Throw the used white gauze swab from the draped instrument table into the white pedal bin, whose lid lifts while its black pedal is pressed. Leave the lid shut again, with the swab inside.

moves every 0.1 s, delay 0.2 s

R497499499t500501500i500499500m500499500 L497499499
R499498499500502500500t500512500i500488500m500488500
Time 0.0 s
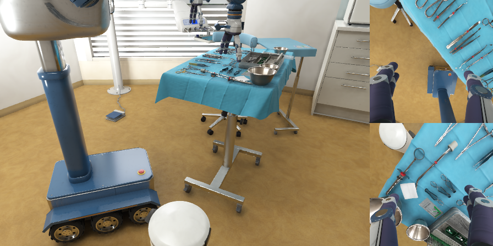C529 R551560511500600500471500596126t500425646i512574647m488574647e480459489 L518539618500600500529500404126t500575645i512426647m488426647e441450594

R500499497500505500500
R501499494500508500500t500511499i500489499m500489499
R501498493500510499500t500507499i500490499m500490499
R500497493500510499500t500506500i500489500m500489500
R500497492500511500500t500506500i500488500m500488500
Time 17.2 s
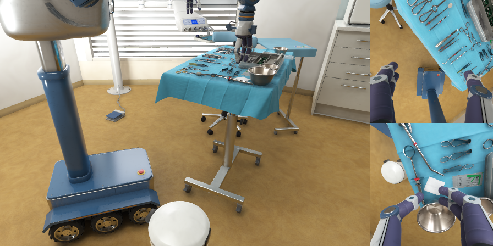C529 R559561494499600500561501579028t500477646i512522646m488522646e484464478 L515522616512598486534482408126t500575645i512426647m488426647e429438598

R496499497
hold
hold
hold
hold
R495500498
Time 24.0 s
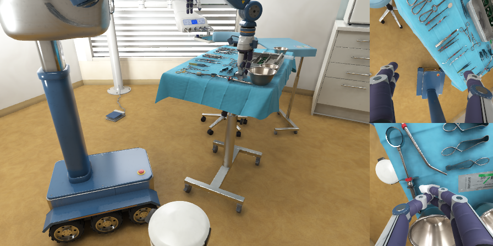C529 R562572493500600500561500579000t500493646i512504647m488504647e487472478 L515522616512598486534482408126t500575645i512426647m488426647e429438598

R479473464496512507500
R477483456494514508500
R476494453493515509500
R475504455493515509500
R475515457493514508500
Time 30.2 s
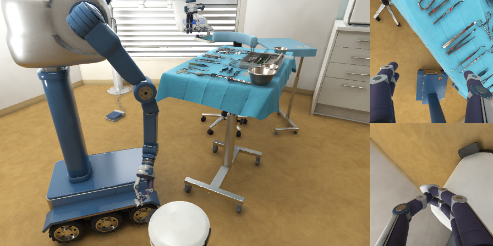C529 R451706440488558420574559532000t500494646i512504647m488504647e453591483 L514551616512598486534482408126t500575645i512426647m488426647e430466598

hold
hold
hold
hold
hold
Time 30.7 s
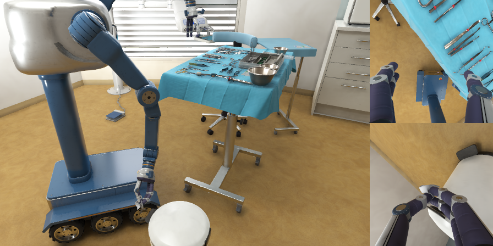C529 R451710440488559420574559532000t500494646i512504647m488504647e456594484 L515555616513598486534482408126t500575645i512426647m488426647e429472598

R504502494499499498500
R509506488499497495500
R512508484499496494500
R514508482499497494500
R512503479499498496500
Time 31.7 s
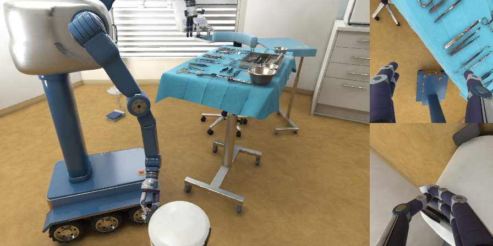C529 R461715426496557418577554534000t500494646i512504647m488503647e448601474 L515555616512598486534482408126t500575645i512426647m488426647e430472598

R503483497498500499500
R506483498496501498500
R508481498495502497500
R510480497495501496500t500520489i500484492m500484492
R512478497495501495500t500521489i500483492
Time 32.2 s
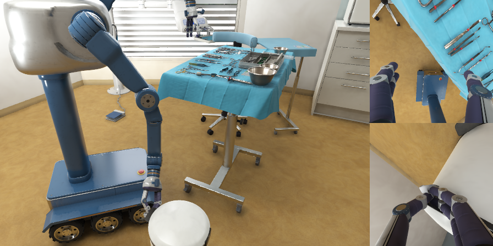C529 R464708424498555416579553532000t500494646i512504647m488503647e457595475 L515555616512598486534482408126t500575645i512426647m488426647e430472598

R515475496494500495500t500523487i500481490m500482491
R519473495494499494500t500525485i500479489m500480489
R519473495495499493500
R521476494496498492500
R524478492497497491500
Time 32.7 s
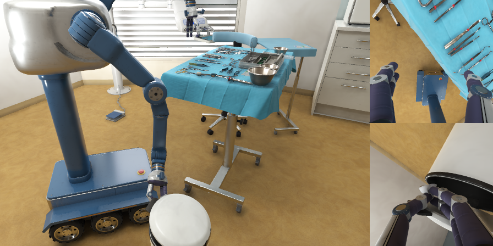C529 R472696422502547412584548527000t500494646i512504648m488503647e465588477 L515555616512598486534482408126t500575645i512426647m488426647e430472598

R526481491498498492500
R526483490498499493500
R522483491497501495500
R515485494497502496500
R508491497
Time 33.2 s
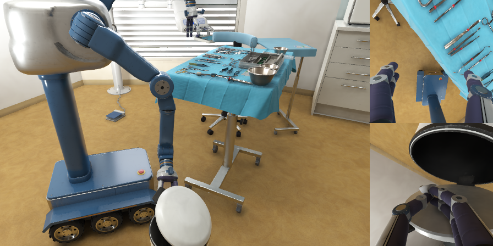C529 R486686418511541410589537528000t500494646i512504648m488503647e472581475 L515555616512598486534482408126t500575645i512426647m488426647e430472598

hold
R499497499
hold
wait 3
R498498500
hold
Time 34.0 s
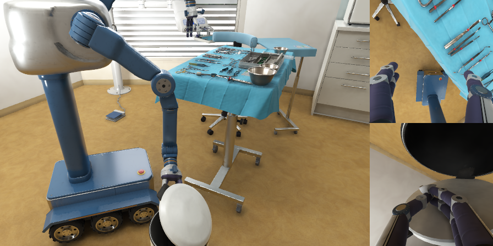C529 R489683417511539409590535526000t500494646i512504648m488503647e474579475 L515555616512598486534482408126t500575645i512426647m488426647e430472598

hold
Rt500520490i500484492m500485493
Rt500521489i500483491m500484492
Rt500523487i500481490m500482491
Rt500525485i500479489m500480490
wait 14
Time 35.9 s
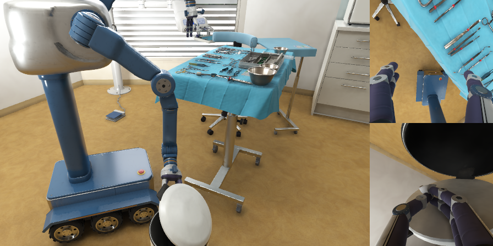C529 R489683417511539409590535526000t500494646i512504648m488503647e474579475 L515555616512598486534482408126t500575645i512426647m488426647e430472598

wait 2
Rt500521487i500483490m500484491
Rt500504495i500499496m500500497
Rt500485499i500516499m500519500
Rt500480500i500522500m500525501
Rt500476501i500523500m500525500
Rt500486500i500514500m500519499
Rt500495500i500506500m500513498
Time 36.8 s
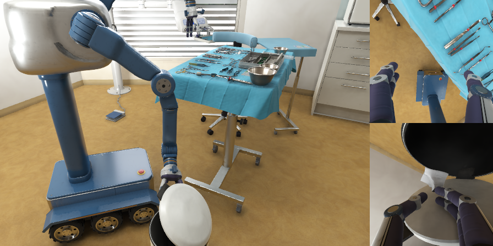C529 R489683417511539409590535526022t500480645i512519647m488520647e474579475 L515555616512598486534482408126t500575645i512426647m488426647e430472598

hold
Rm500505500
Rm500501500
Rm500499501
Rm500497501
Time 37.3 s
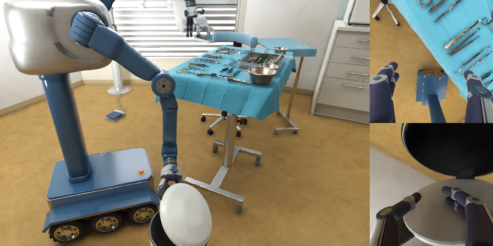C529 R489683417511539409590535526043t500471645i512528647m488535646e474579475 L515555616512598486534482408126t500575645i512426647m488426647e430472598

Rm500496501
R494501501501500500500t500511500i500488500m500491501
R487507503502499502500m500489500
R478512506503498504500t500512500i500488500m500488500
R471514508503499506500t500510500i500493500m500488500
R469516509502502508500t500505500i500495500m500488500
R470519508502504509500m500493500
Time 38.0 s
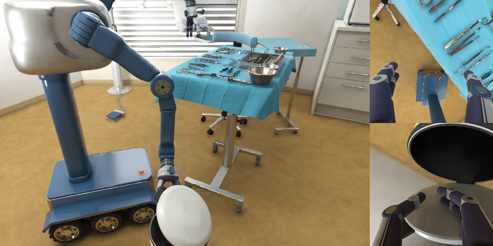C529 R484686418511542410588537528022t500481645i512518647m488524647e472581476 L515555616512598486534482408126t500575645i512426647m488426647e430472598

R473522506504503509500t500506498i500494498m500496498
R478524505506501508500t500514494i500488496m500492496
R481523504506501506500t500519491i500484494m500488495
R484520503506500505500t500511495i500491496m500493497
R487516502505499504500t500505498i500494498m500496499
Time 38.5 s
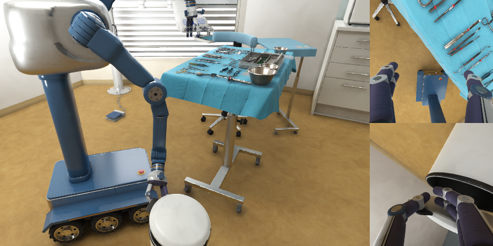C529 R469699423501548412582550528002t500492644i512509645m488512645e464590477 L515555616512598486534482408126t500575645i512426647m488426647e430472598

R489512501504499503500t500488506i500506503m500504504
R491509501504499502500m500504503
R492506501504499502500t500491504
R494506500t500496501
R495506499t500499500
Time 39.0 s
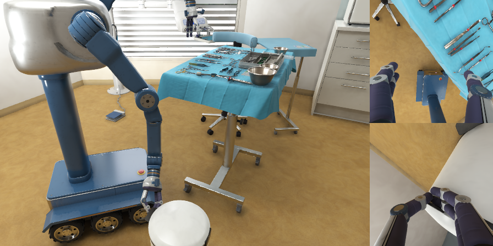C529 R463709424497555417578553533000t500491645i512508646m488510646e456596475 L515555616512598486534482408126t500575645i512426647m488426647e430472598

R496505502t500501500
R496504506t500501500
R494502510
R492499514
R491497516
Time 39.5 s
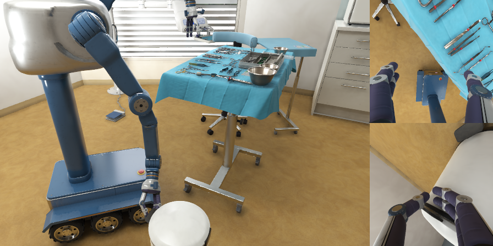C529 R461714425497557418578553534005t500488646i512510647m488511646e449600474 L515555616512598486534482408126t500575645i512426647m488426647e430472598

R491496515
R493496511
R496495504
hold
hold
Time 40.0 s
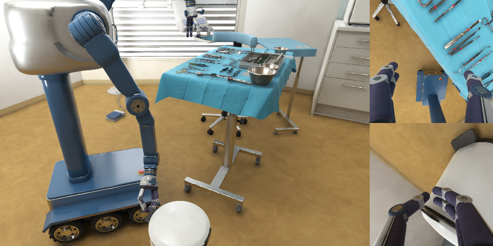C529 R458715433497557418578553534005t500488646i512510647m488511646e445602478 L515555616512598486534482408126t500575645i512426647m488426647e430472598

hold
R491496501t500488500i500512500m500511501
R483497503501500500500t500478500i500524500m500521501
R478498504t500467499i500530500m500530500
R475499504t500465500i500537500m500537500
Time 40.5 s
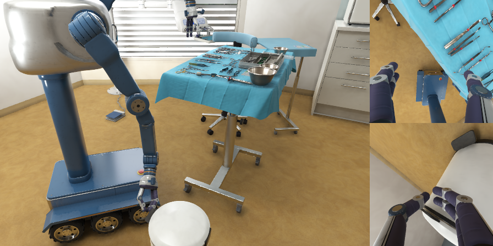C529 R456715434497557418577553534008t500487646i512512647m488512646e446601478 L515555616512598486534482408126t500575645i512426647m488426647e430472598

R472500505t500461499i500538499m500542499
R472500505t500469500i500530500m500530500
R476500504t500482500
R482499503t500493500i500511499m500510499
R490498501t500495499i500506499
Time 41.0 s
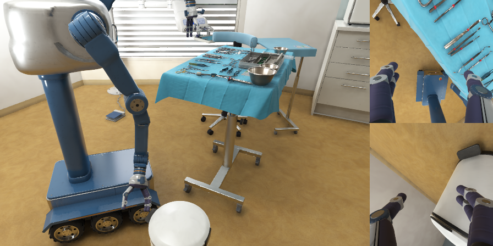C529 R443717437497558418577553535111t500435646i512562648m488564648e444602481 L515555616512598486534482408126t500575645i512426647m488426647e430472598

R496498500
Rt500498499
hold
hold
hold
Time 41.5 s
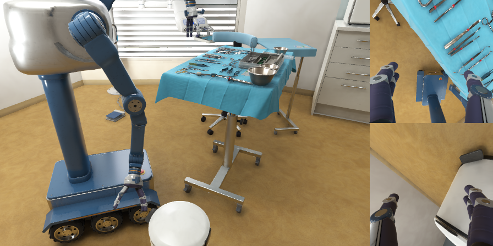C529 R438717438497558418577553535126t500425645i512574646m488574647e441603482 L515555616512598486534482408126t500575645i512426647m488426647e430472598

R500497500
R501497500
hold
hold
hold
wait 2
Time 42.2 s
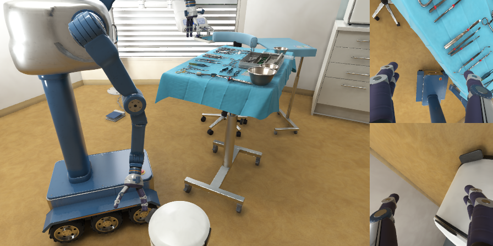C529 R438717438497558418577553535126t500425645i512574646m488574647e442603482 L515555616512598486534482408126t500575645i512426647m488426647e430472598

hold
hold
hold
hold
hold
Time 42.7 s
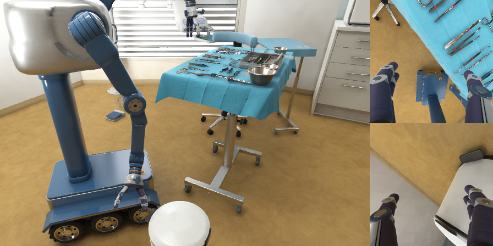C529 R438717438497558418577553535126t500425645i512574646m488574647e442603482 L515555616512598486534482408126t500575645i512426647m488426647e430472598

done
